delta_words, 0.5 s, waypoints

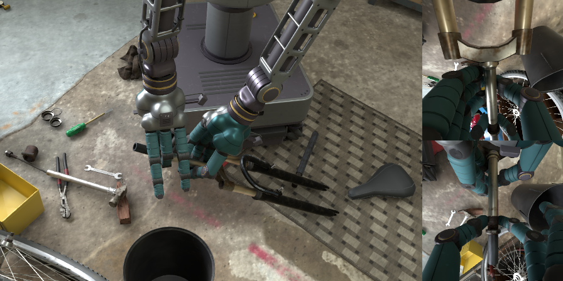R -67 1024 808, 3 99 -14, 26 -15 -95, 16, tips 0 -23 231, 37 124 232, 0 21 234, -37 142 224. L 27 1103 817, -48 86 -18, 17 -11 -98, 0, tips 0 10 230, 37 -7 233, 0 -13 235, -37 -1 233. Camera 1402, 5 76 65, 100 -7 0

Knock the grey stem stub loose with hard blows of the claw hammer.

R left 5 down 5 tipaway 0 close 1t500500501i500540475m500497500r500522483 L right 1 up 1 away 1 tipaway 0t500485493i500507497m500513495r500504498
